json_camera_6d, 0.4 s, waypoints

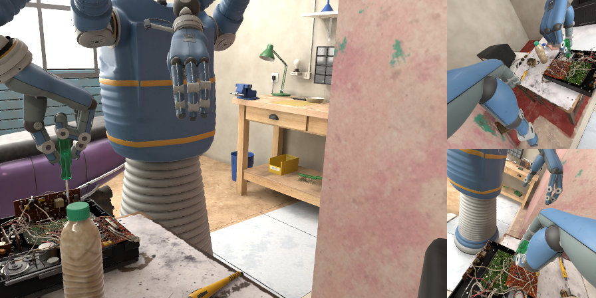R -359 7 835, -10 91 40, 77 -18 61, 6, tips 26 53 197, 30 99 199, 11 71 102, -18 61 94. L -117 -121 1049, -2 97 25, -19 -25 95, 154, tips 26 17 196, 37 -167 198, 7 -168 200, -22 -169 194. Camera 464, 2 -97 -25
{"right": {"position": [-0.359, 0.007, 0.835], "rotation": [-0.630, -0.366, 0.685, 0.770, -0.184, 0.610], "gripper": 0.006, "thumb": [0.026, 0.053, 0.197], "index": [0.030, 0.099, 0.199], "middle": [0.011, 0.071, 0.102], "ring": [-0.018, 0.061, 0.094]}, "left": {"position": [-0.117, -0.121, 1.049], "rotation": [-0.981, 0.025, -0.192, -0.192, -0.249, 0.949], "gripper": 0.154, "thumb": [0.026, 0.017, 0.196], "index": [0.037, -0.167, 0.198], "middle": [0.007, -0.168, 0.200], "ring": [-0.022, -0.169, 0.194]}}

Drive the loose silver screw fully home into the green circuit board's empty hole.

{"right": {"position": [-0.358, 0.008, 0.835], "rotation": [-0.918, -0.282, 0.279, 0.356, -0.270, 0.895], "gripper": 0.000, "thumb": [0.028, 0.063, 0.195], "index": [0.031, 0.089, 0.197], "middle": [0.011, 0.071, 0.102], "ring": [-0.018, 0.061, 0.094]}, "left": {"position": [-0.117, -0.121, 1.049], "rotation": [-0.981, 0.025, -0.192, -0.192, -0.251, 0.949], "gripper": 0.154, "thumb": [0.026, 0.017, 0.196], "index": [0.037, -0.167, 0.198], "middle": [0.007, -0.168, 0.200], "ring": [-0.022, -0.169, 0.194]}}
